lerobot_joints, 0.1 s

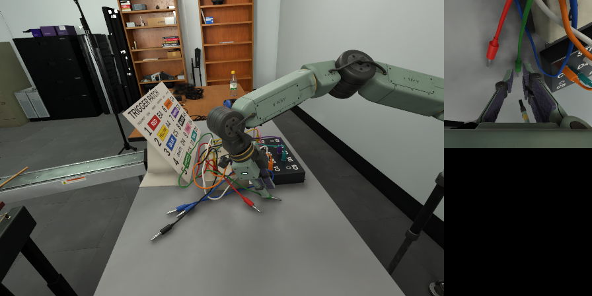R joints 2 110 -124 54 -48 103 49, 767 172 47, -38 -22 -90, -9 -96 27, 18. Torso joints 600. Base. Camera 761 645 447, 22 -84 -49, -97 -22 -6
{"j1.pos": 2.2, "j2.pos": 110.5, "j3.pos": -124.5, "j4.pos": 53.6, "j5.pos": -47.7, "j6.pos": 102.8, "j7.pos": 49.0, "grip.pos": 15, "t1.pos": 600.1, "forward.pos": 0.0, "left.pos": 0.0, "turn_left.pos": 0.0}

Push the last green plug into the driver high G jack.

{"j1.pos": 3.9, "j2.pos": 109.8, "j3.pos": -122.8, "j4.pos": 56.0, "j5.pos": -49.7, "j6.pos": 100.7, "j7.pos": 50.5, "grip.pos": 15, "t1.pos": 599.9, "forward.pos": 0.0, "left.pos": 0.0, "turn_left.pos": 0.0}
